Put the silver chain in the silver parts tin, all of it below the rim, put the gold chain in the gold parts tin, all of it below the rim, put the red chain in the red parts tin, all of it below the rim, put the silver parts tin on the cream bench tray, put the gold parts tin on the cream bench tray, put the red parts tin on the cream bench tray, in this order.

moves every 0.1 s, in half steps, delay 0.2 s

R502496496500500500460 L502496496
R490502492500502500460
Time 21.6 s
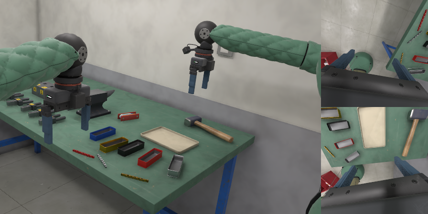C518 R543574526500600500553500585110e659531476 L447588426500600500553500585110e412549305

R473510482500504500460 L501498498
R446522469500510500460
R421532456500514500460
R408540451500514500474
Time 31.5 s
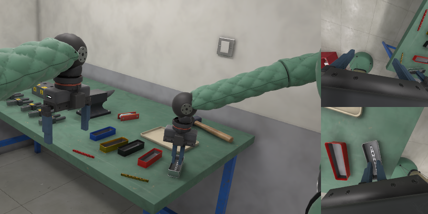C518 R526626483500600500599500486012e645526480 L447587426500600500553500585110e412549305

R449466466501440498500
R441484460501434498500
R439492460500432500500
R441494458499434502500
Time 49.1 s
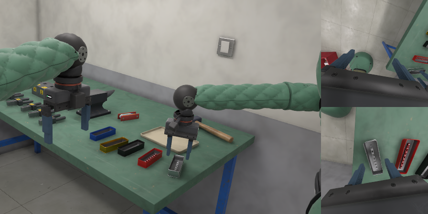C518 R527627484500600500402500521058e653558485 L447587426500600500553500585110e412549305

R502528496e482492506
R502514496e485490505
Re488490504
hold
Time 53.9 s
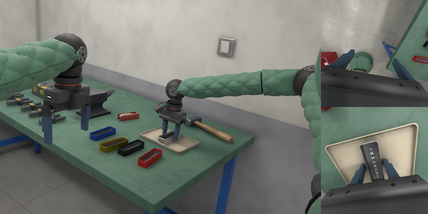C518 R523633544500600500423500564052e634546489 L447588426500600500553500585110e412549305

R453432472501502498497
R422450457
R404476445500502500500
R396490442
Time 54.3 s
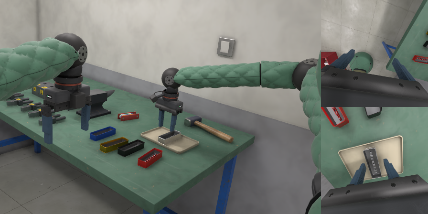C518 R510620537501600500424500565049e627538489 L447588425500600500553500585110e412549305

R396496442499504502500
R396496442
R396496442500502500500e383484499
R400500444500502500500 L502496496
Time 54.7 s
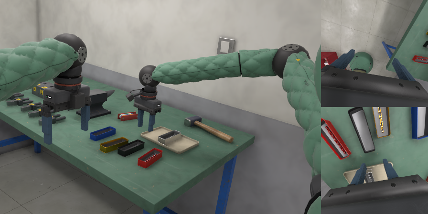C518 R489620526500600500425500566049e606529489 L447588426500600500553500585110e412549305

R406504446
R432512461499502502500
R458518476
R483512489
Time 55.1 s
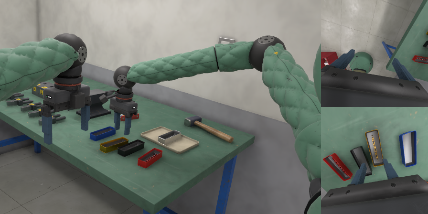C518 R469622515501600500426501567049e587526487 L447588426500600500553500585110e412549305

R496502494502500501500
hold
hold
hold
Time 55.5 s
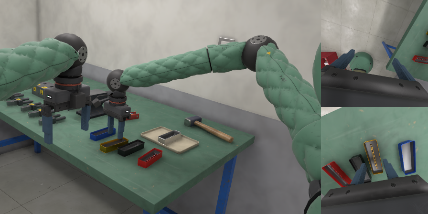C518 R467624514500600500426500568049e585527487 L447587426500600500553500585110e412549305

R501498498
hold
hold
R502512496
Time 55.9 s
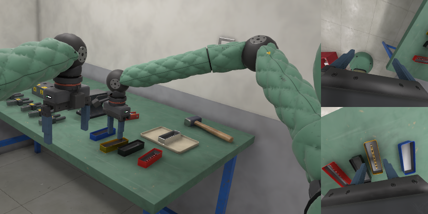C518 R467625514500600500426500568049e584527487 L447588426500600500553500585110e412549305

R502530496
R501540498
R501536498
R501526498
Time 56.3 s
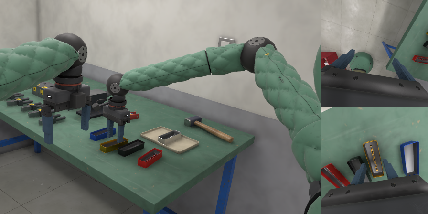C518 R467632514500600500426500568049e583529488 L447588426500600500553500585110e412549305

R501514498
hold
R503498497
R502496496500500500460
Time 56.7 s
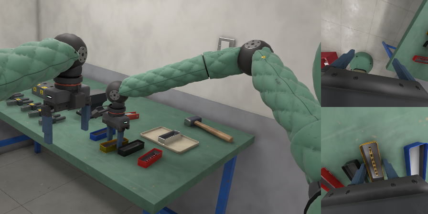C518 R467635514500600500426500568049e582531488 L447588426500600500553500585110e412549305

R501496498500500500460
R501496498500500500460
R502496496500500500460
R502496496500500500490
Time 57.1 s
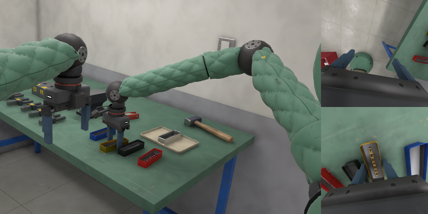C518 R467635514500600500426500568039e582531488 L447588426500600500553500585110e412549305

R501496498500500500490
R501496498500500500490
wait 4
R502476496
R504452500
R514428508
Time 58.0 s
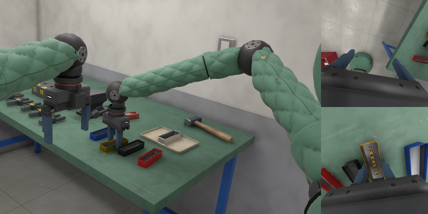C518 R467634514500600500426500568039e583530488 L447588426500600500553500585110e412549305

R529418523
R556438547500498500500
R578468567
R588488575500498500500
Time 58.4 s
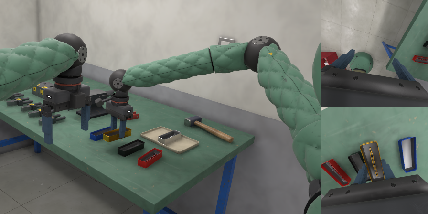C518 R471621518500600500426500567039e592527488 L447587426500600500553500585110e412549305

R591494579500496500500
R592496577
R592496577503498499500
R585502572503498499500
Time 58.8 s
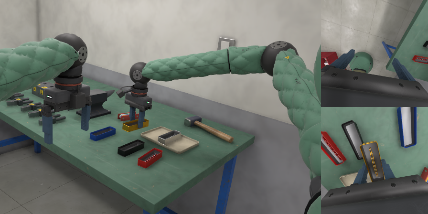C518 R490619535499600499424500565039e608532490 L447588426500600500553500585110e412549305

R578512563501498498500
R556522547501498498500
R531528526
R513520510
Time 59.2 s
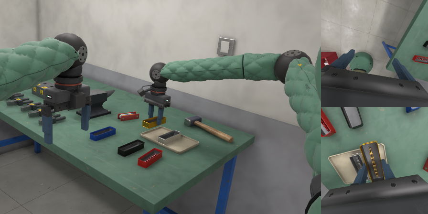C518 R508621551500600500423500564039e617537490 L447588426500600500553500585110e412549305

hold
hold
R500494494
hold
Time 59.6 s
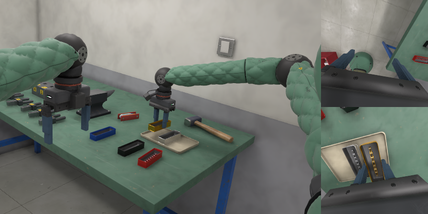C518 R511625554500600500423500564039e618539491 L447588426500600500553500585110e412549305

R501496498
R501498498
R502510496
R502524496
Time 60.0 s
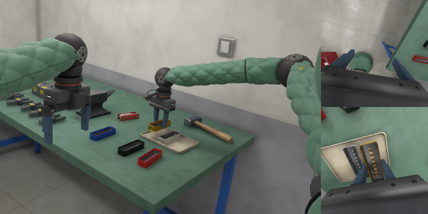C518 R511626553500600500423500564039e618539491 L447588426500600500553500585110e412549305

R501530498
R501530498
R502522496
R502510496499498502513
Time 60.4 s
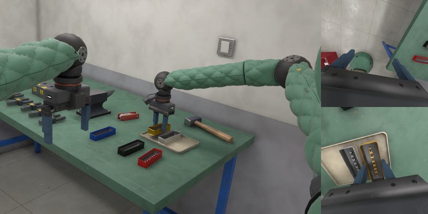C518 R510632553500600500423500564039e616541491 L447588426500600500553500585110e412549305

R502500496
R502498496500500500500
hold
hold
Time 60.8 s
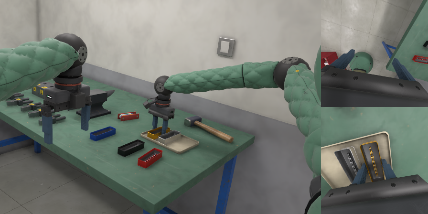C518 R511635553500600500423500563052e616541492 L447588426500600500553500585110e412549305

hold
hold
hold
R502476496
R500454494
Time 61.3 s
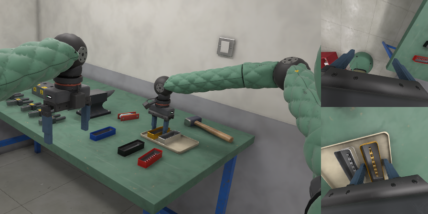C518 R510635553500600500423500564052e616541492 L447588426500600500553500585110e412549305

R497434477502498501500
R496430453502496501506
R492448421500492500500
R489476396498492499500e510498498
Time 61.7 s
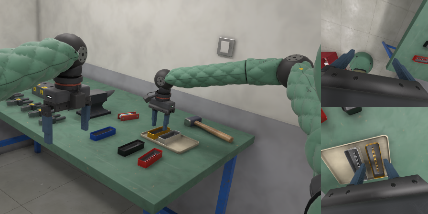C518 R510623548499600501422499562052e621538490 L447588426500600500553500585110e412549305

R486490386498492499500e507502499
R485496384500490500500
R487498384500490500500
R486498382498492499500
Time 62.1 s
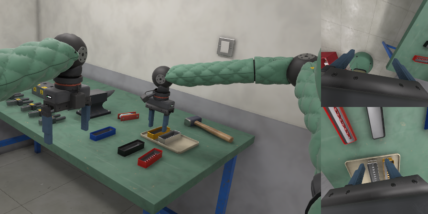C518 R506620521500600501417499556058e626537489 L447588426500600500553500585110e412549305

R488500389498492499500
R488506398500492500500
R492514421500494500500
R496518453498496499500
